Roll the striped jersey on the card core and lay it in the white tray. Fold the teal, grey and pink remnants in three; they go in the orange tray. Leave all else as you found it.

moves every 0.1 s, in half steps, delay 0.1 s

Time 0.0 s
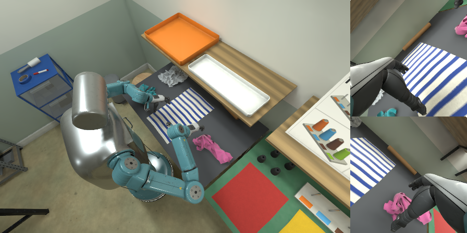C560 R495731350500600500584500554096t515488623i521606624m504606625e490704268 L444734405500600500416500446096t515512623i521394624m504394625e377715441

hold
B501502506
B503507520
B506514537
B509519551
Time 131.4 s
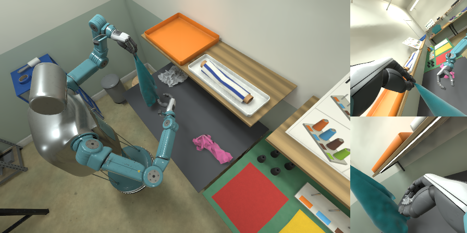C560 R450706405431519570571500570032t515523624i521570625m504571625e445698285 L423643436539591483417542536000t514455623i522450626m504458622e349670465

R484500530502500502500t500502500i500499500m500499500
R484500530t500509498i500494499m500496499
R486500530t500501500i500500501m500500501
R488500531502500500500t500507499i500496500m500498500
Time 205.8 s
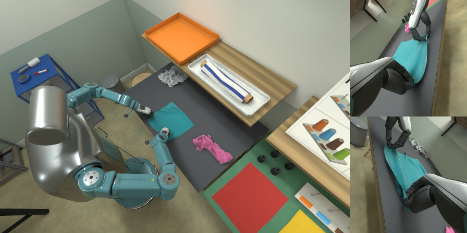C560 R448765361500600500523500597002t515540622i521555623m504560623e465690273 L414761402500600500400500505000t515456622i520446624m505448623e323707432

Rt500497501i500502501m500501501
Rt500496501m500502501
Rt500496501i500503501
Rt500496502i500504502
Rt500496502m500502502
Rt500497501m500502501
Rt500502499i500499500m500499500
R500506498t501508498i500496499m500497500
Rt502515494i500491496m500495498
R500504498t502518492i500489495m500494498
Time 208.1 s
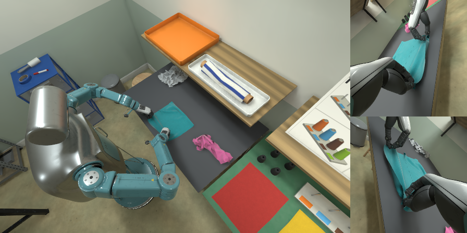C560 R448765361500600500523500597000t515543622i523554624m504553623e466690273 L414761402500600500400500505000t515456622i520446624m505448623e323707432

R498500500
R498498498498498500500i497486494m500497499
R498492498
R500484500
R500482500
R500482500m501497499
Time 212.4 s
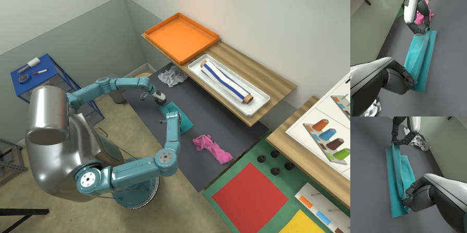C560 R470751377494597477522523595000t514543622i522555624m505553623e465677296 L439747421476597501403476506000t514456623i520446624m504449624e357696429

R522512515494500501500 L526518520501498506500
R518512515494500499500t504520491 L524518517501498506500t503480491
R516514514494500499500 L522520515501500504500
R517516512494500501500 L522522515501500504500t503480491m500506497
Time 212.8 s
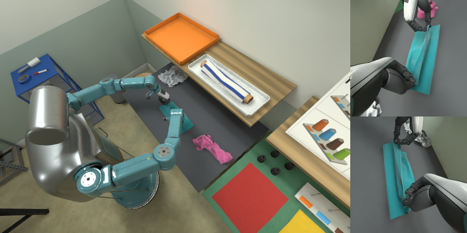C560 R474753380493596473522528594000t515543622i522554625m505553623e462679303 L444751425471596501404471505000t514455622i523450624m504448624e364695424

R517518512496500501500m500496498 L522524515501500504500
R515520512496500501500 L520528513501500504500
R513522510496500499500 L517528510501500504500m501506497
R511520510496500499500 L515526510501500504500i497509496
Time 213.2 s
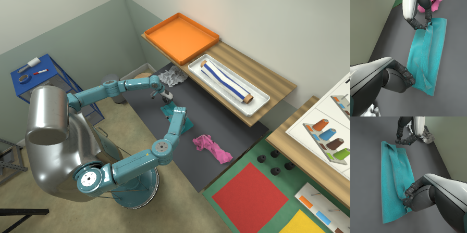C560 R478757382492595469521532592000t515543622i522554625m504553623e458682309 L448756428468595501405468505000t514449620i523452623m503448624e372694418

R507514505 L511520508
R504508503498500500500
L502502502500500500500
Li498510495m501507497
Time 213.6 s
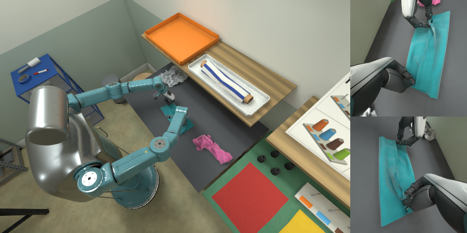C560 R479760383492594467521534592000t515543622i522554625m504553623e456684312 L450760429466594502406466505000t513449620i522451623m504448624e376693414

R500500500 Lt504487493
Lt503495497i499504498m500504499
Lt502503500i500499501m499501500
Lt501508501i501495502m499498501
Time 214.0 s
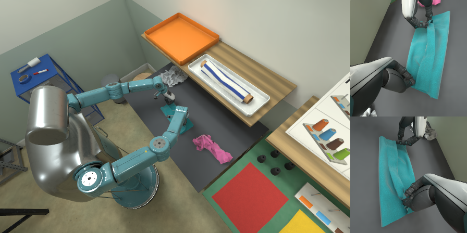C560 R479760383492594467521534592000t515543622i522554625m504553623e456684312 L450759429466594502406466505000t513450620i522451623m504448624e376693414

Li501495502
Lt500507502
Lm500499501
Lt501497499i500503499m500502499
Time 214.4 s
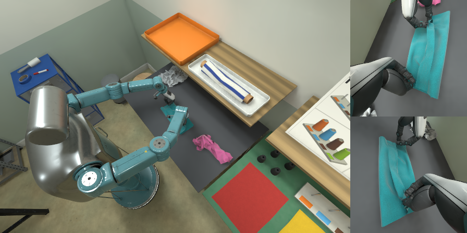C560 R479760383492594467521534592000t515543622i522554625m504553623e456684312 L450760429466594502406466505000t513457621i523446625m503446625e376693414

Lt501504502i500502501m500503501
Rt503519492i498486494m500497499 Lt501511502i500492501m500492501
Rt502507496i498495497m500503500 Lt501516502i500486500m501486500
Rt501491501i499507500m500511502 Lt501515501i500485499m501485499
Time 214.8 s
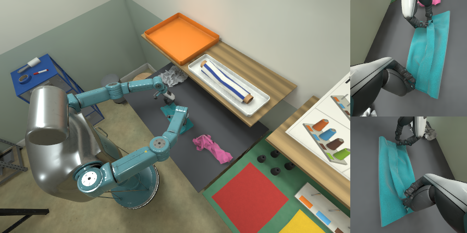C560 R479760383492594467521534592000t515543623i522555625m504553623e456684312 L450760429466594502406466505010t514466624i523441626m503441626e376693414

Rt501482502i499513501m500515502 Li499490500
Rt501480503i500514501m500513502 Lt501504501i498496500
Rt500488502m500506501
Rt500496500i500503500
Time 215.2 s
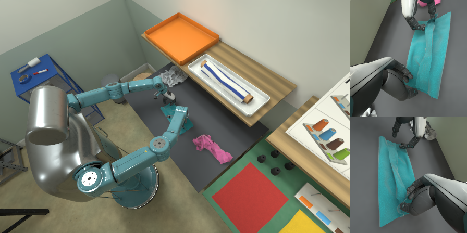C560 R479760383492594467521534592028t515525625i521568625m504568625e456684312 L450760429466594502406466505028t515475624i521432626m504432625e376693414

hold
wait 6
R504492503502500500500 L502494502500500498500
R506482503506500499500 L502486502499500494500
R508470503508500497500 L501478504499500490500
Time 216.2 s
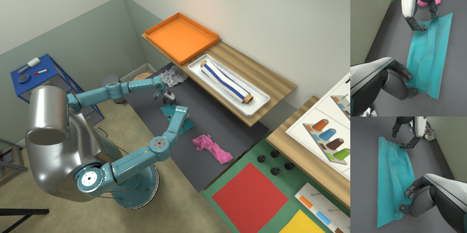C560 R479759384492595468521533592028t515525624i521569625m504568626e457683311 L450759430467595502406467505028t515475625i521432626m504432625e375693416

R506466501510502497500 L497474504500498488500
R504466497515508496500 L494472501500492484500
R501470490519516492500 L488472498501484480500
R494474481521520491500 L477474493501480478500
